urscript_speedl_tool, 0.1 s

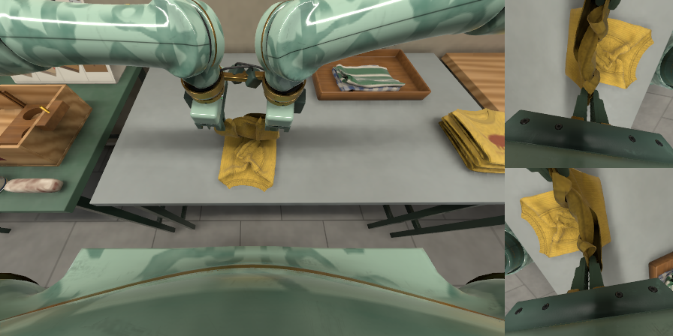R 55 319 284, 3 97 23, 10 -23 97, 4. L -78 321 289, 2 98 21, -9 21 -97, 7. Base. Head 0 63. Camera 1270, 0 89 46, 100 0 0

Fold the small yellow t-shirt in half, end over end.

speedl(in_tool([0.001, 0.003, 0.005, 0.00, 0.00, 0.00]), a=5) # right
rq_move(249) # right
speedl(in_tool([0.000, -0.005, 0.004, 0.00, 0.00, 0.00]), a=5) # left
rq_move(237) # left
set_base([0.008, -0.001, 0.00])
set_head([0.00, 0.00])
